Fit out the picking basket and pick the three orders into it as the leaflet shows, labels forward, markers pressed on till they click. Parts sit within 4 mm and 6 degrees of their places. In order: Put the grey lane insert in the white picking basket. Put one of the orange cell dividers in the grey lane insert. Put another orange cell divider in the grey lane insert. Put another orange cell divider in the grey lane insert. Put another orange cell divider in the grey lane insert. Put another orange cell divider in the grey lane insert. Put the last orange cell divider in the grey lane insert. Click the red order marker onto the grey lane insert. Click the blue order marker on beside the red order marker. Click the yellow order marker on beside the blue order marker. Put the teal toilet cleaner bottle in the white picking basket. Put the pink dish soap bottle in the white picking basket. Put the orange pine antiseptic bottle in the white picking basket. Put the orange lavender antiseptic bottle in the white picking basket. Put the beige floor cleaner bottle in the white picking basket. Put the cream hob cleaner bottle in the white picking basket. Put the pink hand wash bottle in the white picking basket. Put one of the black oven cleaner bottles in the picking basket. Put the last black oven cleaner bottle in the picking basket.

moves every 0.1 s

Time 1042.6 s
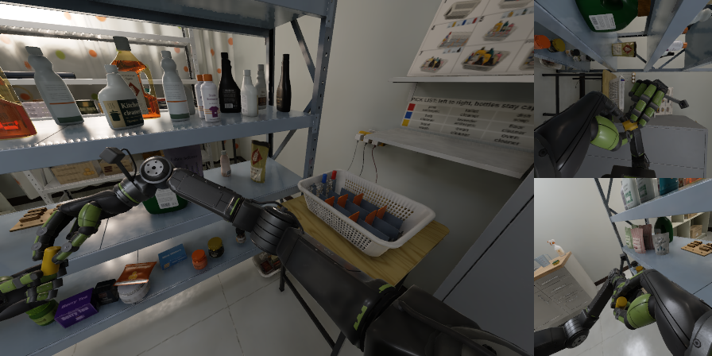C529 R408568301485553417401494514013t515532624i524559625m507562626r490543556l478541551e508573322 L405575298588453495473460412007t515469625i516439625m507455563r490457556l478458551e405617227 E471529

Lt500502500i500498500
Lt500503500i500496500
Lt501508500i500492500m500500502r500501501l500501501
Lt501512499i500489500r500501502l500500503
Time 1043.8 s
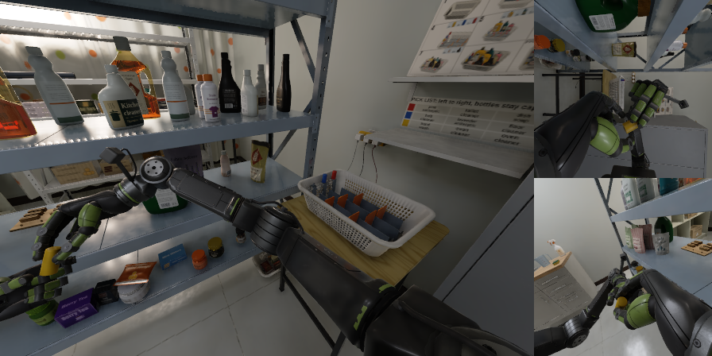C529 R408568301485553416401494514013t515532624i524559625m507562626r490543556l478541551e508573322 L405576298588453495473460412024t515481624i516426625m507456574r490460566l478461559e405618227 E471529

L495511494
L494512494
L492513494
L489515495e493497494
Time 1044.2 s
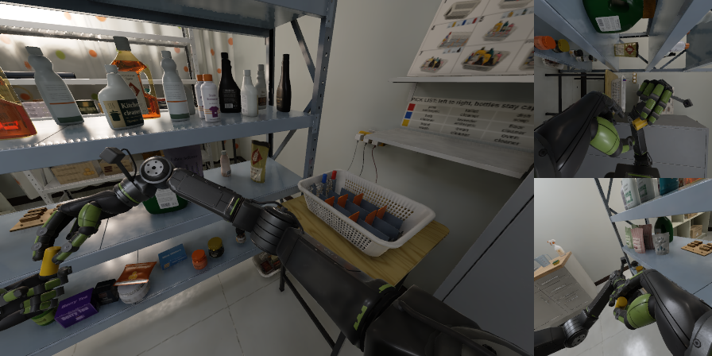C529 R408568301485553417401494514013t515532624i524559625m507562626r490543556l478541551e508573322 L401581296588453495474460412024t515481624i516426625m507456574r490460566l479461560e404618225 E471529

L484519495e489493493
L479523494500500500500e485489493
L477523494e484486495
L480520494
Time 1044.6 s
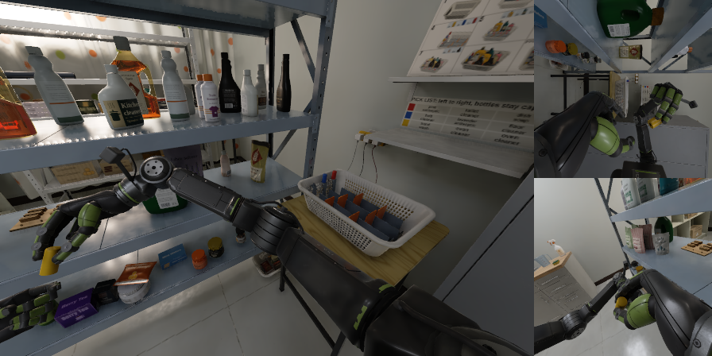C529 R408568301485553417401494514013t515532624i524559625m507562626r490543556l478541551e508573322 L392591293588452495473460412024t515481624i516426625m507456574r490460566l479461560e399614222 E471529

L486514496
L495506498
L500501499
hold
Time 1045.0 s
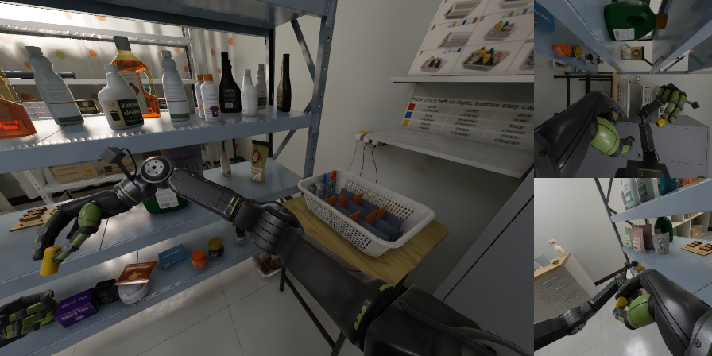C529 R408568301485553417401494514013t515532624i524559625m507562626r490543556l478541551e508573322 L388596292588452495473460412024t515481624i516426625m507456574r490460566l479461560e397611223 E471529

hold
R513500509500505498500
R525501519500510497500
R534503527500514496500
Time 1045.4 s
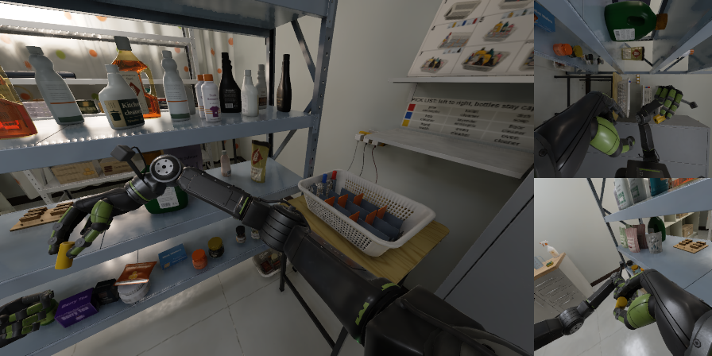C529 R413568305480553418402497522013t515532624i524559625m507562626r490543556l478541551e515575326 L388596292588452495473460412024t515481624i516426625m507456574r490460566l479461560e397611223 E471529

R538503531500517495500
R540503532500518495500t501518494i498492497m499488495
R540504532500518494500t501520493i498491496m499487494e549497512
R539503532500517494500t502523492i498490496m499486494e547493509
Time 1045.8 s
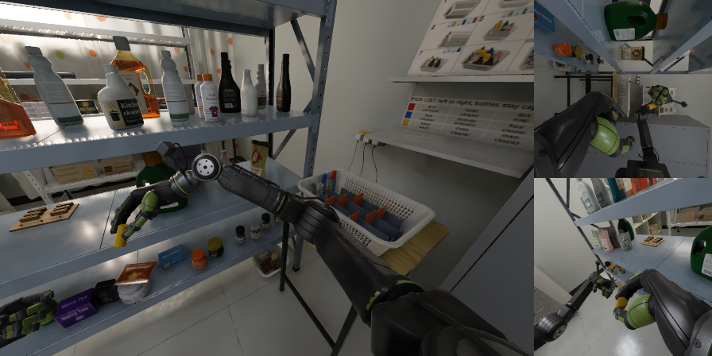C529 R428571320463556426412504547013t515532624i524558625m507562626r490543556l478541551e536576332 L388596292588452495473460412024t515481624i516426625m507456574r490460566l479461560e396611223 E471529

R540502532500517495500
R540504532500517494500
R540503532500517494500
R539503532501518494500
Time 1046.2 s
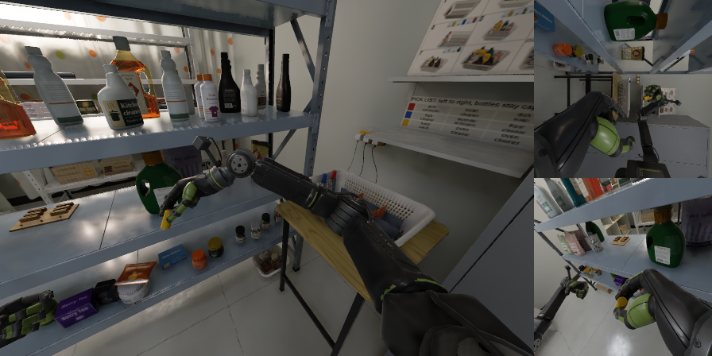C529 R445572335449560438428511569013t515533624i524558625m507562626r490543556l478541551e555573334 L388596292588452495473460412024t515481624i516426625m507456574r490460566l479461560e396611223 E471529

R539503531501518494500
R539503531500517495500
R539503532500517495500e531490494
R539504531500517494500
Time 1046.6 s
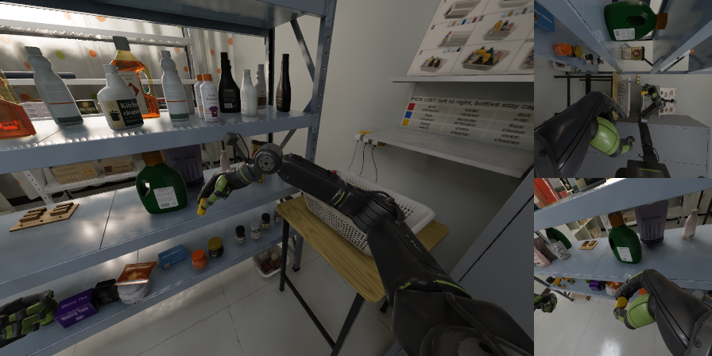C529 R461575350439564453451516586013t515533624i524558625m507562626r490543556l478541551e571570331 L388595292588452495473460412024t515481624i516426625m507456574r490460566l479461560e396611223 E471529

R538503530500518494500
R538503531500518494500
R538504531500517494500
R538504531500518494500
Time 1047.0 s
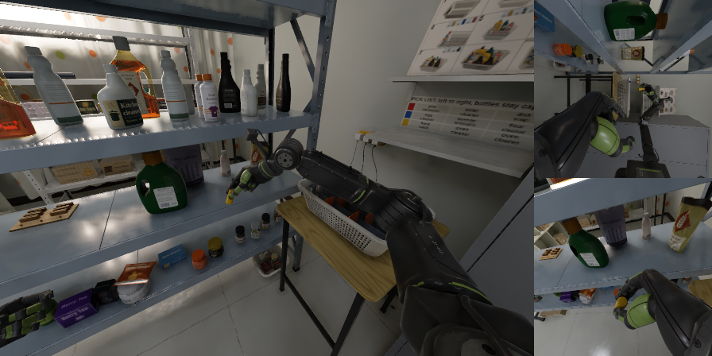C529 R478577364435570470478520595013t515533624i524558625m507562626r490543556l478541551e581567328 L388595292588453495473460412024t515481624i516426625m507456574r490460566l479461560e396611223 E471529

R538503531501518494500
R537503530501518494500
R537503531500518494500
R537503531500518494500e508494496
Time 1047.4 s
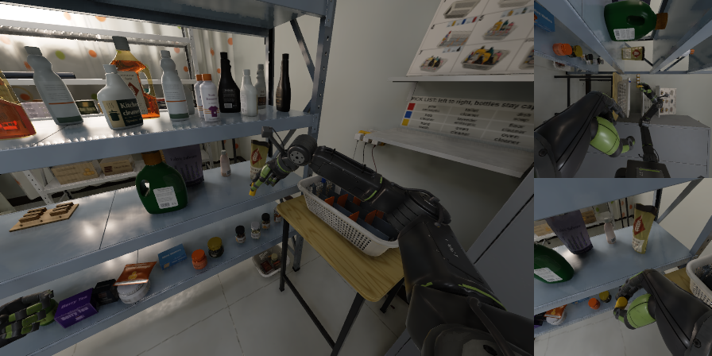C529 R494579379436576489506520598013t515533624i524558625m507562626r490543556l478541551e586566325 L388595292588453495473460412024t515481624i516426625m507456574r490460566l479461560e396611223 E471529

R537503531500518494500e506494497
R536504530501518494500e504495498
R536504530501518494500
R536503531500518494500
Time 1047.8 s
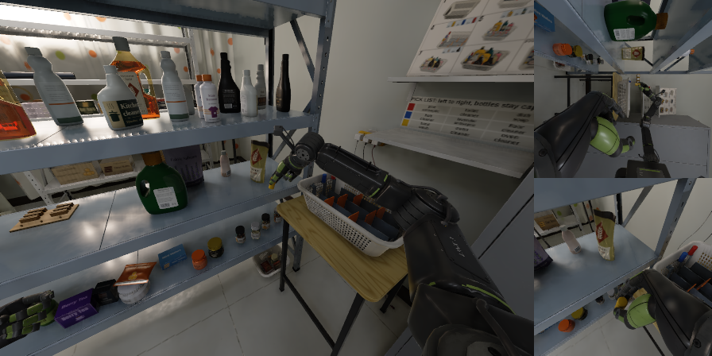C529 R510582394442581506535518592013t515533624i524558625m507562626r490543556l478541551e588564324 L388596292588453495473460412024t515481624i516426625m507456574r490460566l479461560e396611223 E471529

R536503530500518494500
R536504530501518494500
R536504531501518494500t501522492
R536503531500518494500
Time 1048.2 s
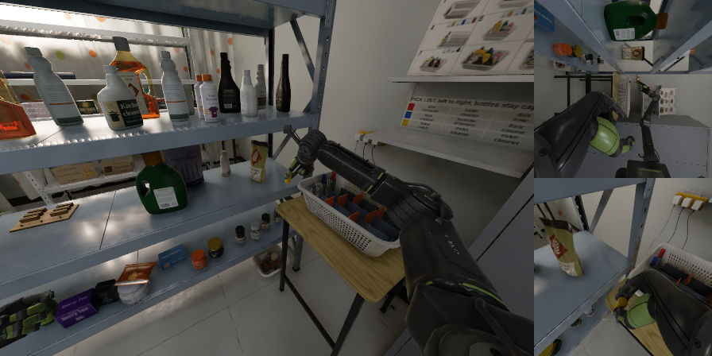C529 R527584409453586521560513579013t515533624i524558625m507562626r490543556l478541551e585563326 L388596292588453495473460412024t515481624i516426625m507456574r490460566l479461560e396611223 E471529

R535503531500518494500
R535504531501518494500e483494508
R535505531501517494500
R535508529501515495500
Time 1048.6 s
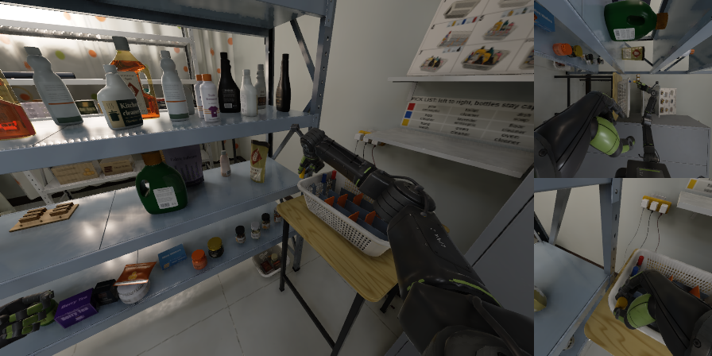C529 R543586424468589531579508560013t515533624i524558625m507562626r490543556l478541551e578561330 L388596292588453495473460412024t515481624i516426625m507456574r490460566l479461560e396611223 E471529

R532513526501513496500
R529517522501509497500
R525520517501505498500
R521521512
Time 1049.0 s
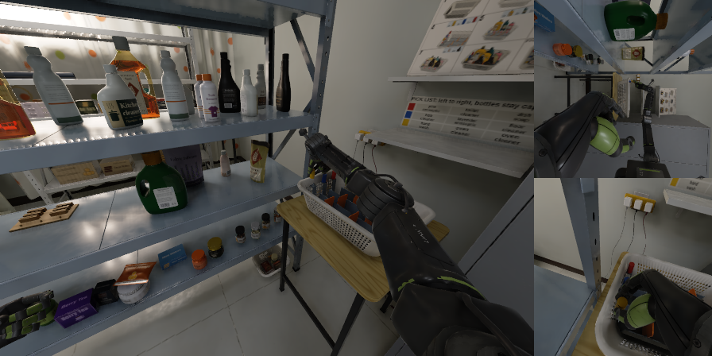C529 R557594434476590536587504548013t515533624i524558625m507562626r490543556l478541551e570562332 L388596292588453495473460412024t515481624i516426625m507456574r490460566l479461560e396611223 E471529

R517518509500501499500
R509510505
hold
hold
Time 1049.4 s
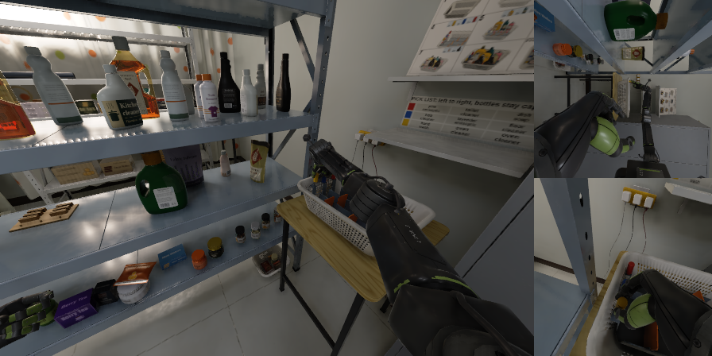C529 R561599437477591536588504548013t515533624i524558625m507562626r490543556l478541551e567563333 L388596292588453495473460412024t515481624i516426625m507456574r490460566l479461560e396611223 E471529

hold
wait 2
R499499499
R497498499
hold
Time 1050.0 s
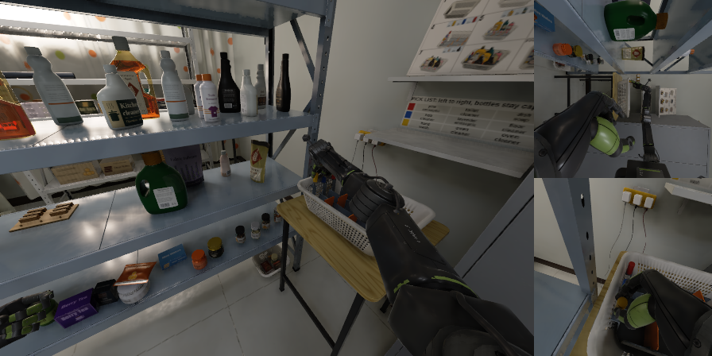C529 R561599437477591536588503548013t515533624i524558625m507562626r490543556l478541551e566563333 L388596292588453495473460412024t515481624i516426625m507456574r490460566l479461560e396611223 E471529

R499498498
hold
hold
hold
R499500498500500499500
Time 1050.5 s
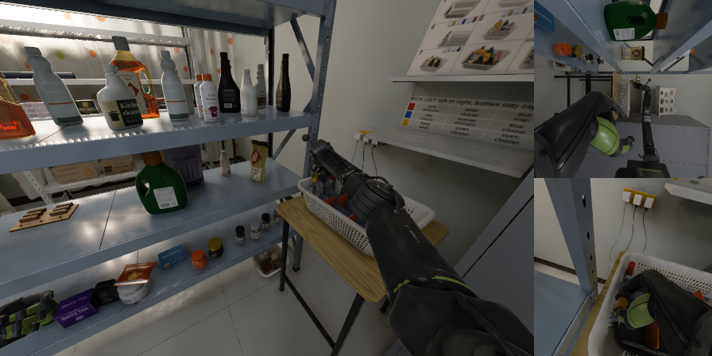C529 R560599437477591536588503548013t515533624i524558625m507562626r490543556l478541551e567563333 L388596292588453495473460412024t515481624i516426625m507456574r490460566l479461560e396611223 E471529

R498501498499500498500
R498501498499500498500
R498500498499500498500
R499500498499500498500
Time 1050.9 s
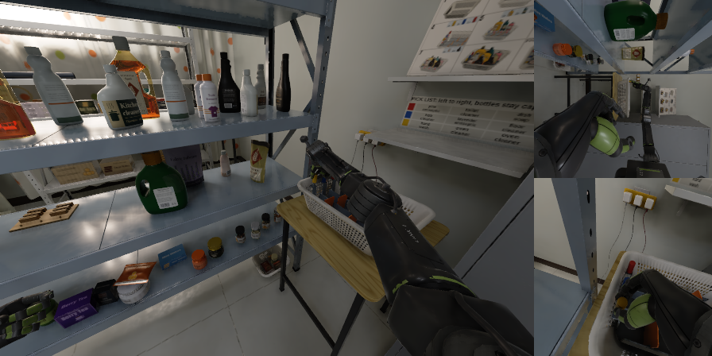C529 R560600437480592534588501548013t515533624i524558625m507562626r490543556l478541551e565563333 L388596292588453495473460412024t515481624i516426625m507456574r490460566l479461560e396611223 E471529

R499501498
R499502498500500499500
R500503499
R500504499
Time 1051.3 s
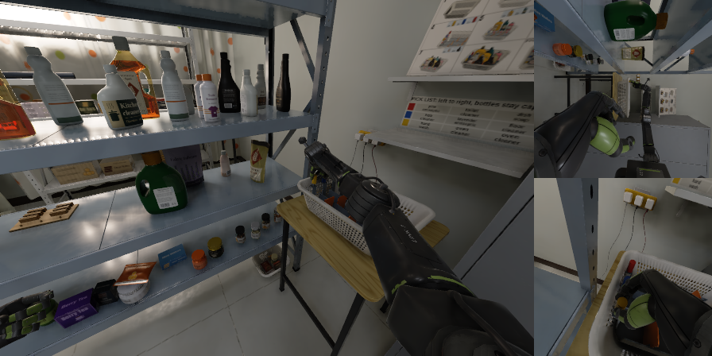C529 R559601437481592534588500548013t515533624i524558625m507562626r490543556l478541551e564564333 L388596292588453495473460412024t515481624i516426625m507456574r490460566l479461560e396611223 E471529

R500505498
R500499499
hold
hold
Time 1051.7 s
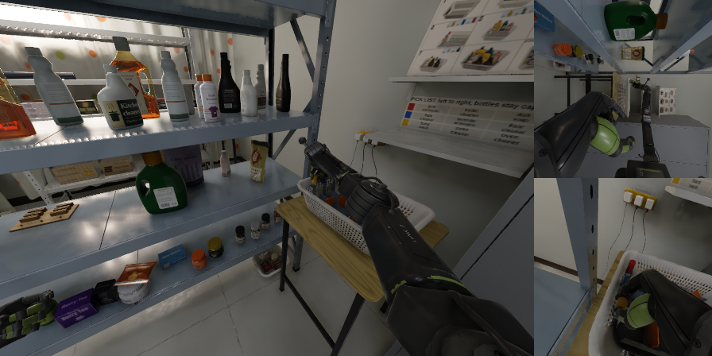C529 R559601437481592534588500548013t515533624i524558625m507562626r490543556l478541551e564564333 L388596292588453495473460412024t515481624i516426625m507456574r490460566l479461560e396611223 E471529

hold
hold
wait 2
R500501499
Rt500522492i498491497m499486493
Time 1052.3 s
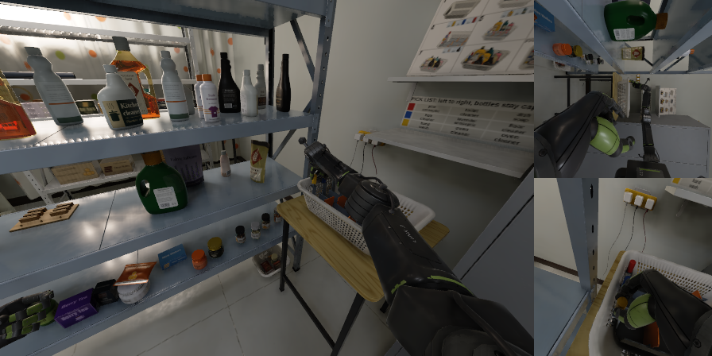C529 R559601437481592534588500548013t515533624i524558625m507562626r490543556l478541551e564564333 L388596292588453495473460412024t515481624i516426625m507456574r490460566l479461560e396611223 E471529

R500502499
hold
R500503499
hold
R501501499
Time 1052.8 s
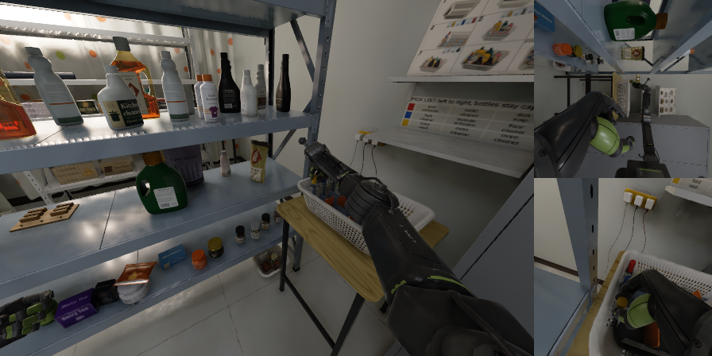C529 R559601437481592534588500548013t515533624i524558625m506562626r490543556l478541551e564564334 L388596292588453495473460412024t515481624i516426625m507456574r490460566l479461560e396611223 E471529

R500501498
R500501499
R500500500
hold
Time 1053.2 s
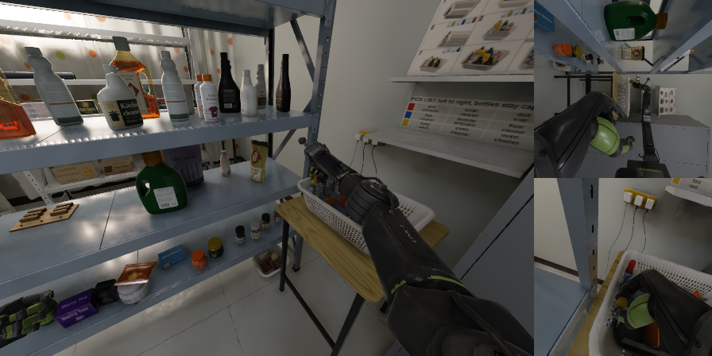C529 R559601437481592534588500548013t515533624i524558625m506562626r490543556l478541551e564564334 L388596292588453495473460412024t515481624i516426625m507456574r490460566l479461560e396611223 E471529

hold
R501499500
R502499499
R501500499
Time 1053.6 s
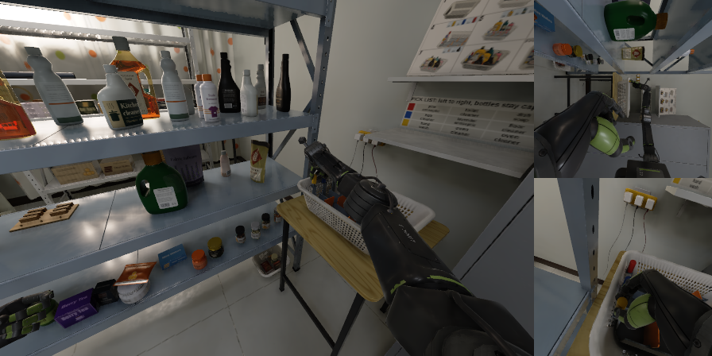C529 R559601437481592534588500548013t515533624i524558625m506562626r490543556l478541551e564564333 L388596292588452495473460412024t515481624i516426625m507456574r490460566l479461560e396611223 E471529

R501501499
R500502499
hold
R501503498
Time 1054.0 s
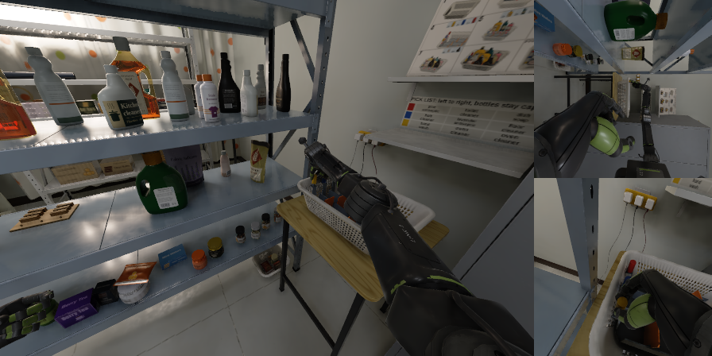C529 R559601437481592534588500548013t515533624i524558625m506562626r490543556l478541551e564564334 L388596292588452495473460412024t515481624i516426625m507456574r490460566l479461560e396611223 E471529

R501502499
R502501498
hold
R501500498
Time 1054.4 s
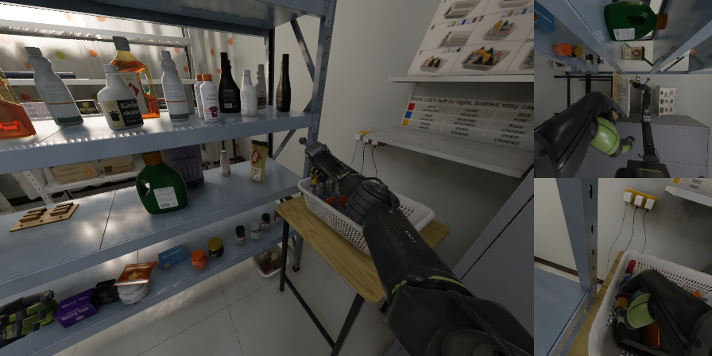C529 R560601437481592534588500548013t515533624i524558625m506562626r490543556l478541551e565564333 L388596292588452495473460412024t515481624i516426625m507456574r490460566l479461560e396611223 E471529

R500499498
R501500497
R501499498
R499499499
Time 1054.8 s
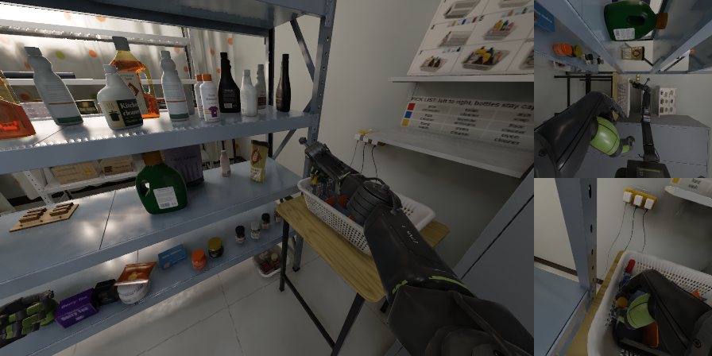C529 R560601437481592534588500548013t515533624i524558625m506562626r490543556l478541551e565564333 L388596292588453495473460412024t515481624i516426625m507456574r490460566l479461560e396611223 E471529

R498500499
hold
R500501499
R499502499
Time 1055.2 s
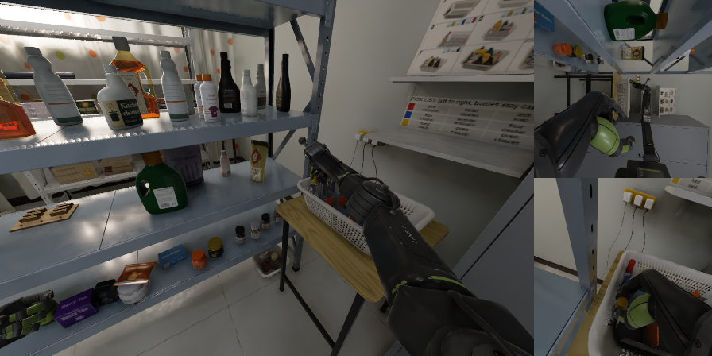C529 R559601437481592534588500548013t515533624i524558625m506562626r490543556l478541551e565564333 L388596292588453495473460412024t515481624i516426625m507456574r490460566l479461560e396611223 E471529

R499502499
hold
R499501500
R498501501
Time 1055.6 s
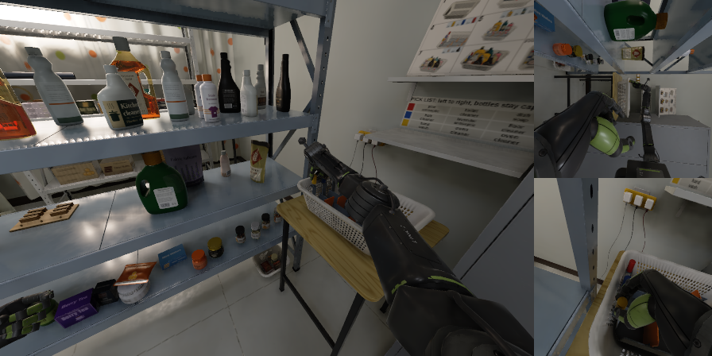C529 R559601437481592534588500548013t515533624i524558625m506562626r490543556l478541551e565564333 L388596292588453495473460412024t515481624i516426625m507456574r490460566l479461560e396611223 E471529

hold
R498500500
R498499501
hold
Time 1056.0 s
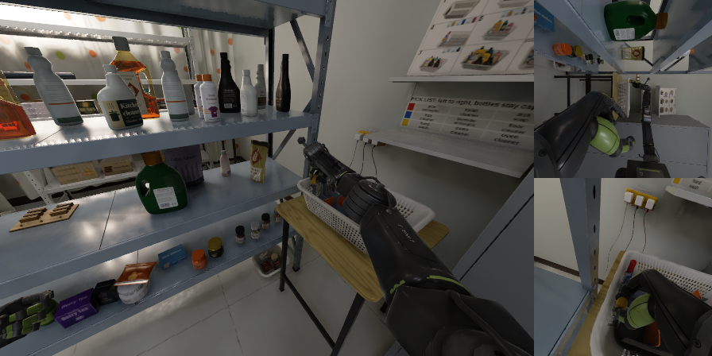C529 R558601437481592534588500548013t515533624i524558625m506562625r490543556l478541551e563564334 L388596292588453495473460412024t515481624i516426625m507456574r490460566l479461560e396611223 E471529

R501498500
R502498499
R502500499
R501502498
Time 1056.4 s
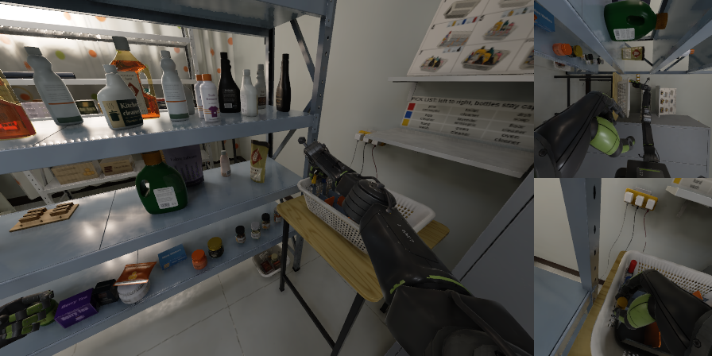C529 R559601438481592534588500548013t515533624i524558625m506562625r490543556l478541551e563563334 L388596292588453495473460412024t515481624i516426625m507456574r490460566l479461560e396611223 E471529

R501503498
hold
hold
R502502499
R504501499
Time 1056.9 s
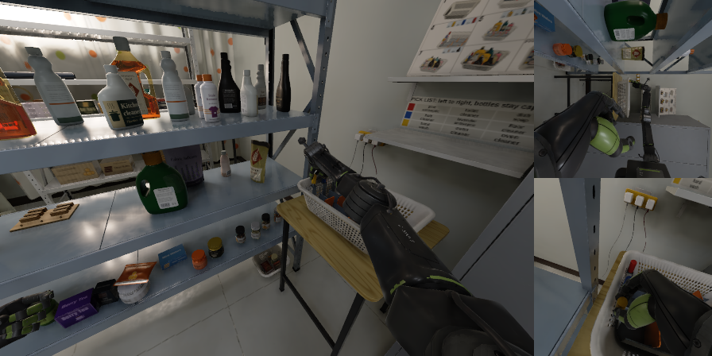C529 R559601438481592534588500548013t515533624i524558625m506562625r490543556l478541551e563564334 L388596292588452495473460412024t515481624i516426625m507456574r490460566l479461560e396611223 E471529

hold
R503500499
R503500498
R503500498
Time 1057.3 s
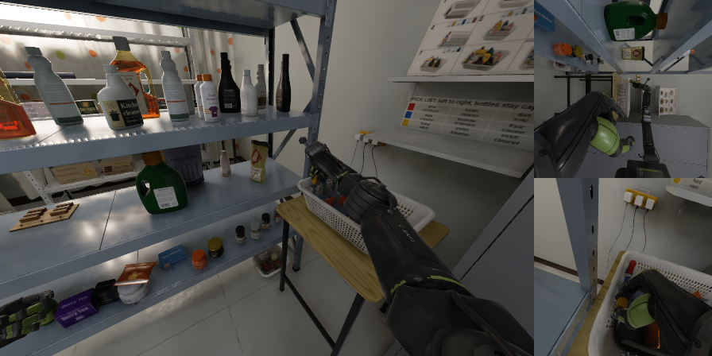C529 R560601437481592534588500548013t515533624i524558625m506562625r490543556l478541551e564564334 L388596292588452495473460412024t515481624i516426625m507456574r490460566l479461560e396611223 E471529

R503499498
R501499498
R499501498
R499502498
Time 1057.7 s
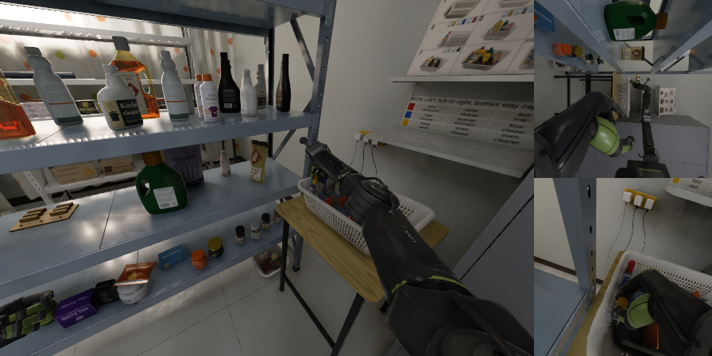C529 R560601437481592534588500548013t515533624i524558625m506562625r490543556l478541551e565564333 L388596292588453495473460412024t515481624i516426625m507456574r490460566l479461560e396611223 E471529

R499502499
R498502499
R498501499
R498500498
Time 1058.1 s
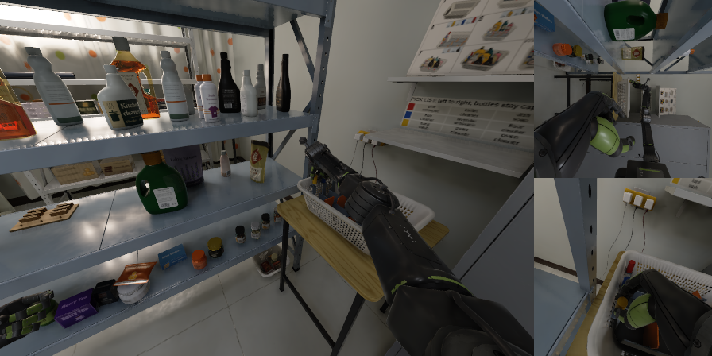C529 R560601437481592534588500548013t515533624i524558625m506562625r490543556l478541551e564564334 L388596292588453495473460412024t515481624i516426625m507456574r490460566l479461560e396611223 E471529

R499501498
R499500497
R500499497t500522492m499487495
hold
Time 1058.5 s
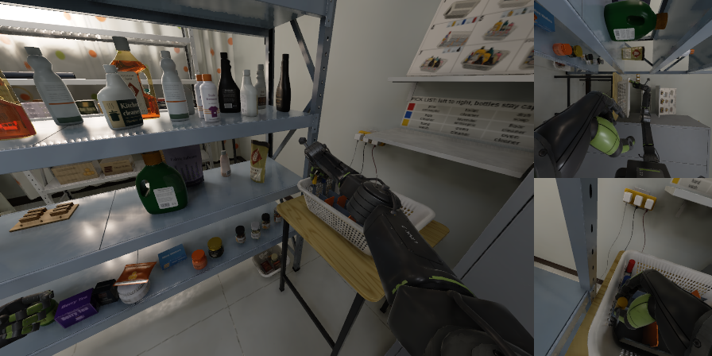C529 R560601436481592534588500548013t515533624i524558625m506562626r490543556l478541551e566564333 L388596292588453495473460412024t515481624i516426625m507456574r490460566l479461560e396611223 E471529

hold
R500499498
R500500499
R500501499
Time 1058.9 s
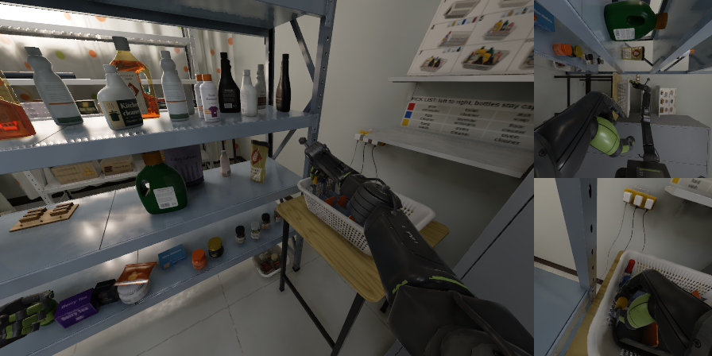C529 R560601436481592534588500548012t514533624i523558625m506562626r490543556l478541551e566564333 L388596292588453495473460412024t515481624i516426625m507456574r490460566l479461560e396611223 E471529

hold
R500502499
hold
R501503499
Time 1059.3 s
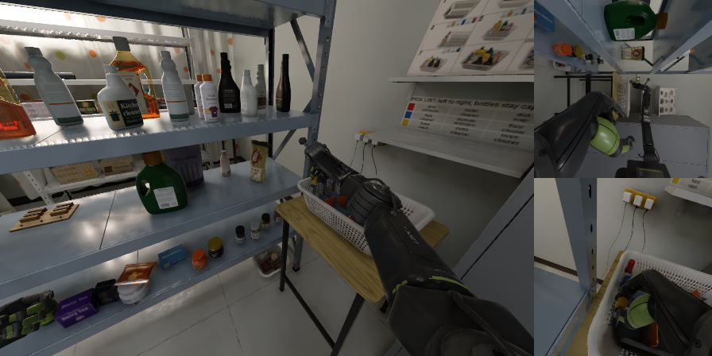C529 R560601436481592534588500548012t514533624i524558625m506562626r490543556l478541551e566564333 L388596292588453495473460412024t515481624i516426625m507456574r490460566l479461560e396611223 E471529

R500502499
R498501499
R498501500
R499500500
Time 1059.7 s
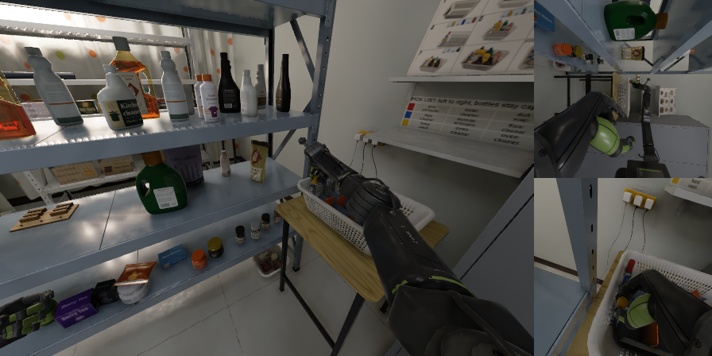C529 R559601437481592534588500548012t514533624i524558625m506562626r490543556l478541551e565564333 L388596292588453495473460412024t515481624i516426625m507456574r490460566l479461560e396611223 E471529

R498500500
R497500499
R497499500
R498499501
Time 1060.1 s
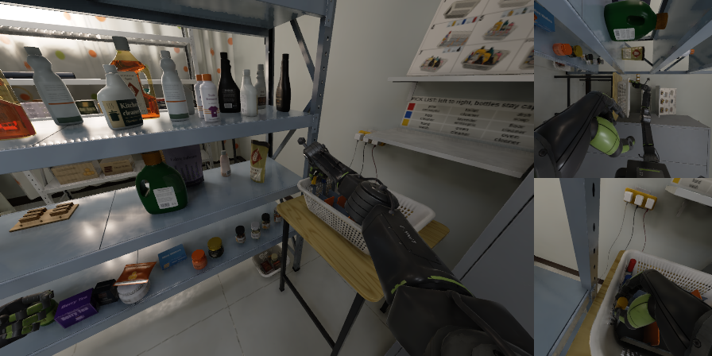C529 R558602437481592534588500548013t514533624i523559625m506562626r490543556l478541551e564564333 L388596292588453495473460412024t515481624i516426625m507456574r490460566l479461560e396611223 E471529

R499498498
R500499497
R501501498
R500503498
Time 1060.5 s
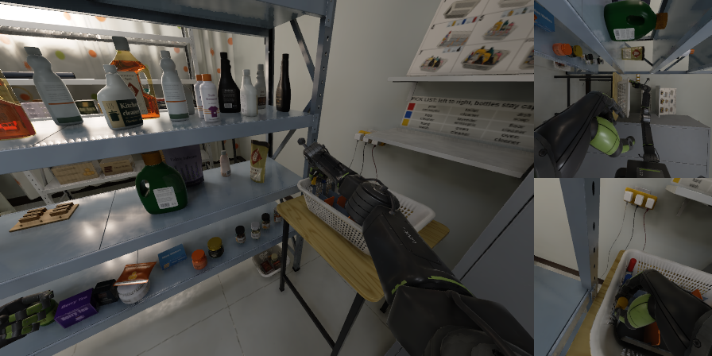C529 R558602436481592534588500548013t514533624i523558625m505562626r490543556l478541551e565565333 L388595292588453495473460412024t515481624i516426625m507456574r490460566l479461560e396611223 E471529

R500503498
R500504499t501521492m500485493
R500504499
R500505498
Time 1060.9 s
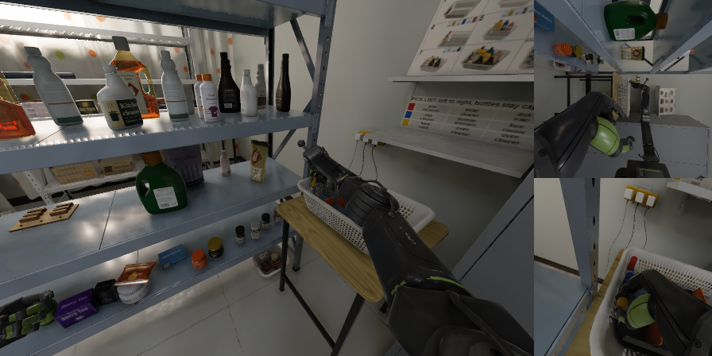C529 R558604436481592534588500548012t514533624i523558625m506562626r490543556l478541551e565566333 L388596292588453495473460412024t515481624i516426625m507456574r490460566l479461560e396611223 E471529

R500505498
R500507499
R500508499
R500510499
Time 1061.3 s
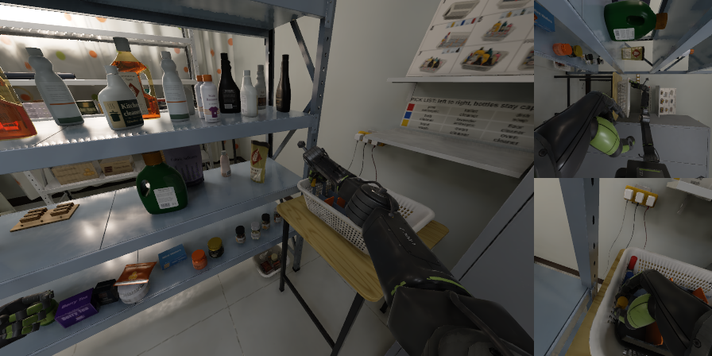C529 R559605437481592535588500548012t514533624i524559625m506562626r490543556l478541551e565566334 L388596293588452495473460412024t515481624i516426625m507456574r490460566l479461560e396611224 E471529

R501511499
R501511499
R501511499499500499500
R501512499
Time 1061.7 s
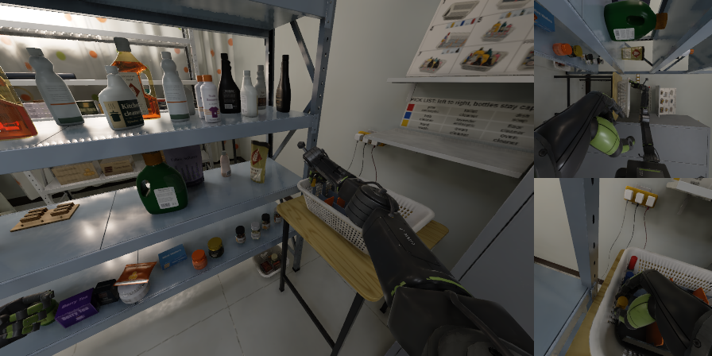C529 R559605437482592536588499548012t515534624i524559625m506562626r490543556l478541551e565567334 L388596293588452495473460412024t515481624i516426625m507456574r490460566l479461560e396611224 E471529

R501513500t503522492i498489496m499486494
hold
R501513499499500499500
R501501501500500500500
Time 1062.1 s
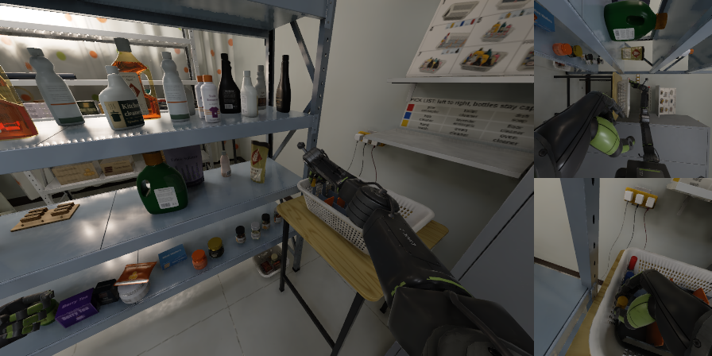C529 R559605437482592536588498548012t516534624i524559625m506562626r490543556l478541551e565567334 L388596293588452495473460412024t515481624i516426625m507456574r490460566l479461560e396611224 E471529

hold
hold
hold
hold
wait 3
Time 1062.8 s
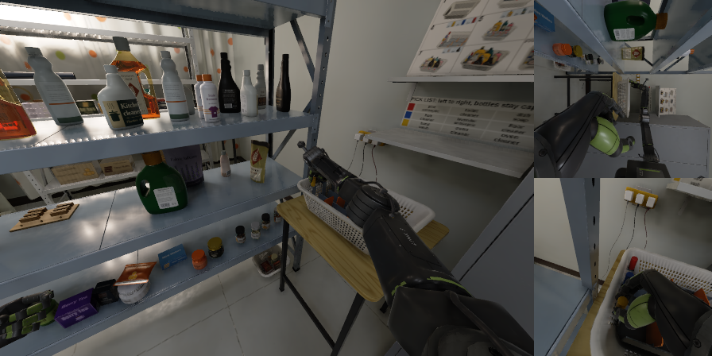C529 R559605437481591536588499548012t515534624i524559625m506562626r490543556l478541551e565567333 L388596292588452495473460412024t515481624i516426625m507456574r490460566l479461560e396611223 E471529

R501502498
hold
R501502497
hold
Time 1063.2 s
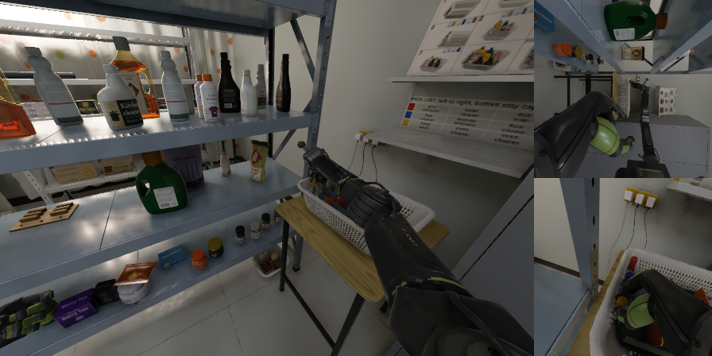C529 R559605437481591536588499548012t516534624i524559625m506562626r490543556l478541551e566567333 L388596292588453495473460412024t515481624i516426625m507456574r490460566l479461560e396611223 E471529

R501502496
hold
R501501497
R501501497
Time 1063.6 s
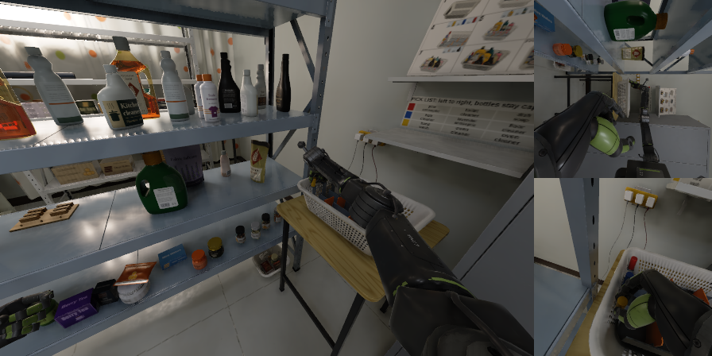C529 R559605436481591536588499548012t516534624i524559625m506562626r490543556l478541551e567567332 L388596292588453495473460412024t515481624i516426625m507456574r490460566l479461560e396611223 E471529

hold
hold
R500499499500500500500
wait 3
Rt501519493i498491496m500488495
Rt500508498i499496499m500495498
Rt500499500i500501500m500501500
Rt500497500i500503500m500503500
